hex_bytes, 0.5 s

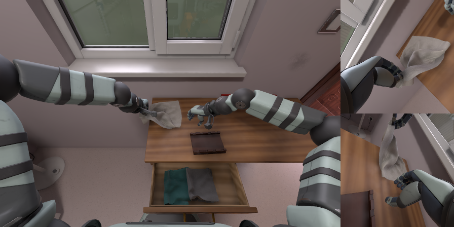R 123 529 391, -1 100 -1, -71 0 70, 40, tips 12 13 104, 17 65 105, 3 66 105, -10 66 102. L -120 486 401, -1 100 0, -10 -1 -100, 0, tips 13 -39 102, 16 -50 105, 3 -48 104, -11 -45 102. Base. Head 0 50. Camera 1420, 0 77 64, 100 0 0

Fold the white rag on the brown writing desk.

8008008008008008008168008008008008008008008008008008008008118AA57A800800800FFF800800800800800800800800800800800800800800800800800
